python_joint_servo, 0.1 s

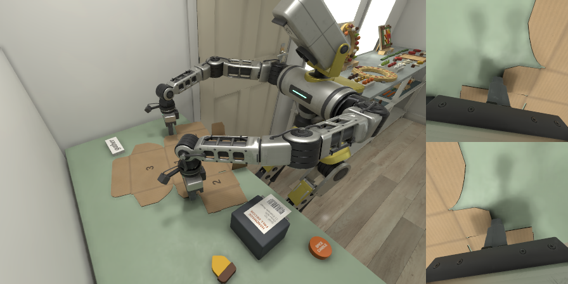R joints 94 35 -105 61 98 -81 28, 570 -279 17, 0 -1 -100, -4 -100 1, 0. L joints 92 13 -104 50 100 -81 34, 586 118 17, 0 1 -100, -4 -100 -1, 0. Torso joints 326. Base. Camera 688 545 580, -30 -73 -61, -93 37 1
right.servo_j([1.633, 0.615, -1.826, 1.070, 1.710, -1.411, 0.481])
right.gripper.move(0.000)
left.servo_j([1.613, 0.221, -1.820, 0.876, 1.748, -1.420, 0.601])
left.gripper.move(0.000)
torso.move(0.326)
base.move(0.000, 0.000, 0.000)

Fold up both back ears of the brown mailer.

right.servo_j([1.654, 0.613, -1.811, 1.081, 1.720, -1.435, 0.488])
left.servo_j([1.633, 0.216, -1.804, 0.881, 1.758, -1.440, 0.604])
